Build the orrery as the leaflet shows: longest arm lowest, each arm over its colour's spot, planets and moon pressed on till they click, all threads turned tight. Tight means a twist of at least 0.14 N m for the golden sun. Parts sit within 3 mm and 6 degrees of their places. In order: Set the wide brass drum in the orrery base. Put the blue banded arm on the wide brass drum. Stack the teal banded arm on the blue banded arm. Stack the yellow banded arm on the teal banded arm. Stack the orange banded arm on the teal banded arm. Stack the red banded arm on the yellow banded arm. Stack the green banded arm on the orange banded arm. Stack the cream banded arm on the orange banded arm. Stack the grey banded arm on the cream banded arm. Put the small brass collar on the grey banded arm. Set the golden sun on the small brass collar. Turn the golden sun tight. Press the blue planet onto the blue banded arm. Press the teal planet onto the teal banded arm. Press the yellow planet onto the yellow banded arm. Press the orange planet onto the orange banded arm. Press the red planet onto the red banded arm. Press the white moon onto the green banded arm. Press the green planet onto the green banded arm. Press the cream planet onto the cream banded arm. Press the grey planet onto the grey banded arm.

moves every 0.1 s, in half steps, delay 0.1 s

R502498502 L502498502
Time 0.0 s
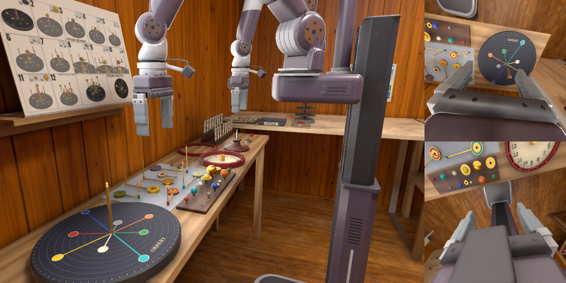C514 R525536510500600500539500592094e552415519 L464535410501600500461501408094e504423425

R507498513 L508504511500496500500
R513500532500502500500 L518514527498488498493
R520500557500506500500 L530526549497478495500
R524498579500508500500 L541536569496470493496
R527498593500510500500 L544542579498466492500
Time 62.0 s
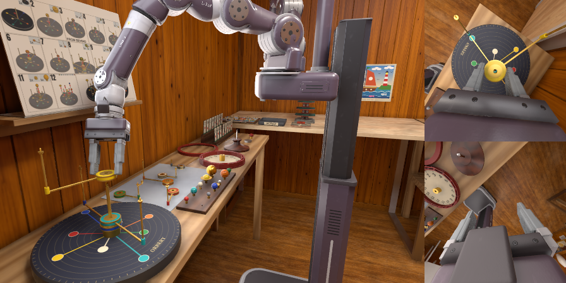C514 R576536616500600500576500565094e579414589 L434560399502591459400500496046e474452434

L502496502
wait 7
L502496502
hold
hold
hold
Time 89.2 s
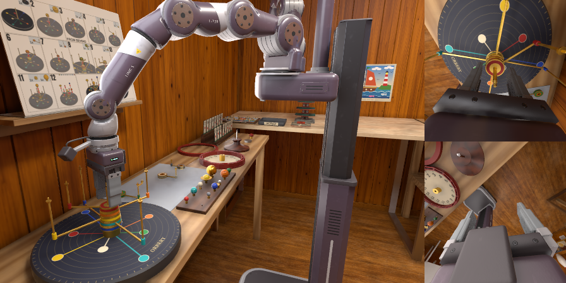C514 R576536616500600500576500565094e579415587 L434576400500600500427500568054e477469421

L502398500
L502398502
L500408510500500500500
L498426519498502502500
L494456532495506505500
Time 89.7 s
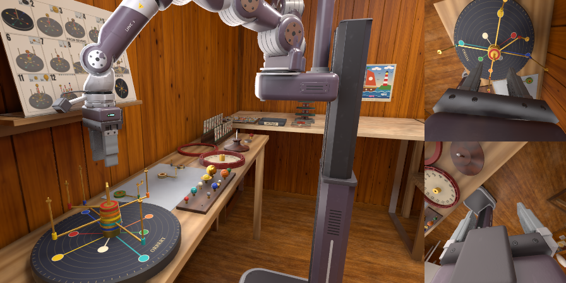C514 R576536616500600500576500565094e579415587 L434551401499600499427500569054e481448423

L490486543493508507500
L485516556491508508500
L483540569490510510500
L482554575488512513500
L483558577491512514500
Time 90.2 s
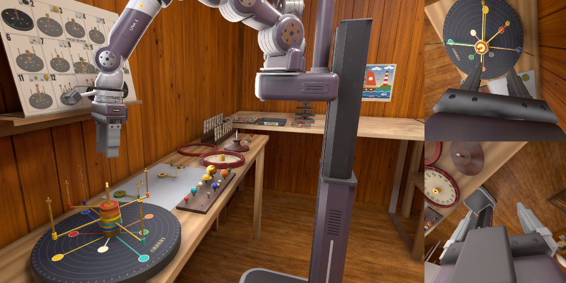C514 R576536616500600500576500565094e579415587 L430553415491599491433501574054e479442433

L481560577491512514500
L481562577491512514500
L481562577491512516500
L483562577491512516500
L483562579491514516500
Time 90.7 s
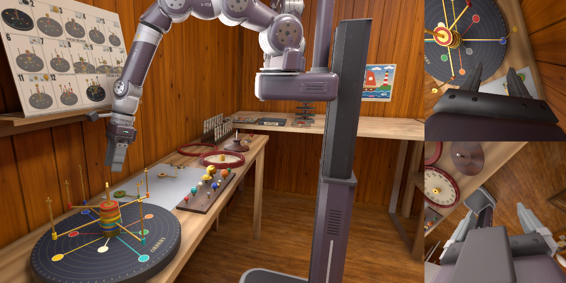C514 R576536616500600500576500566094e579415587 L425570436477596483442500581054e474453448

L481560577491512516500
L479560578491512516500
L481560575491512516500
L480558573493512516500
L481554569493512516500
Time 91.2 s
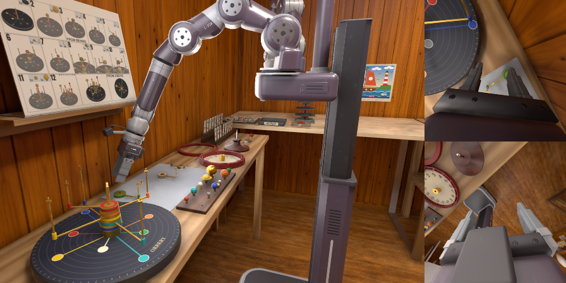C514 R576536616500600500576500565094e579415587 L419587458462590479452501588054e478475464

L485544556495510513500
L489530539496506511500
L493514518
hold
hold
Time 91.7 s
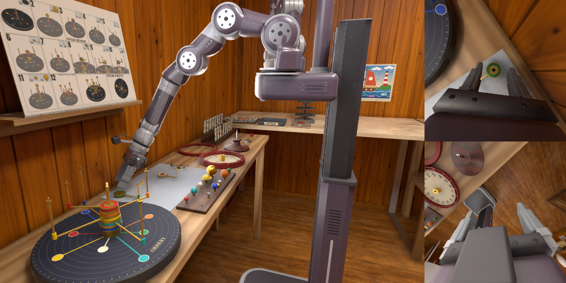C514 R576536616500600500576500565094e579415587 L416596469453586478457500590054e483490472

hold
hold
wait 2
L499498496
hold
L502500498
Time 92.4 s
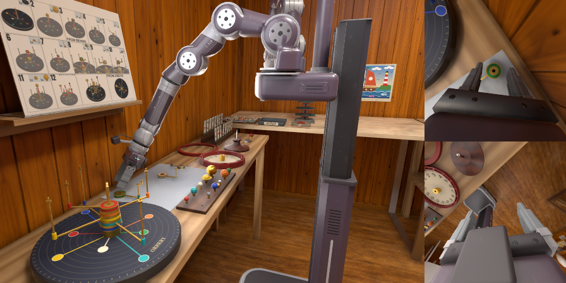C514 R576536616500600500576500565094e579415587 L416596469453586478457500590054e483491472

hold
hold
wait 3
L500512498500502500500
L500528498
L502534498
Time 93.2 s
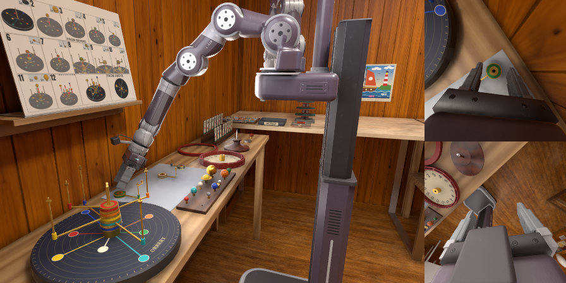C514 R576536616500600500576500565094e579415587 L416597469453586478458500591054e483492472

L502530498
L502520498
L500508500
hold
hold
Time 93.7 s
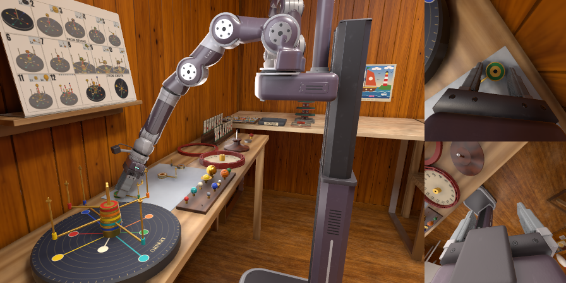C514 R576536616500600500576500565094e579415587 L415604468453586478458500591054e483499472

L502500498500500500460
L502498498500500500460
L504498497500500500460
L502498498500500500490
L502496498500500500490
